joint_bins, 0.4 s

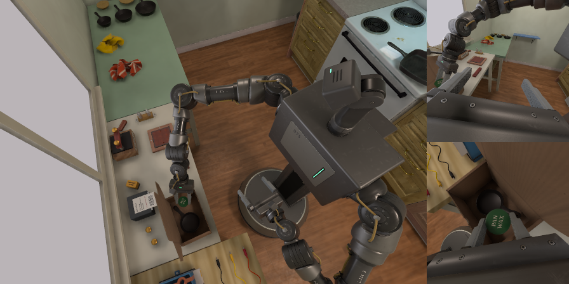R joints 82 36 -112 92 -28 -5 -96, 599 -156 125, 30 49 -82, 85 -53 0, 50. L joints 37 37 -56 143 -38 -18 -121, 311 -21 318, 5 -97 -23, -99 -2 -13, 110. Torso joints 838. Base. Camera 531 128 1220, -18 -41 -90, -88 48 -4

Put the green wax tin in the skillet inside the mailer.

110 80 121 61 137 171 86 102 128 128 128 128 128 128 128 255 128 128 128 128
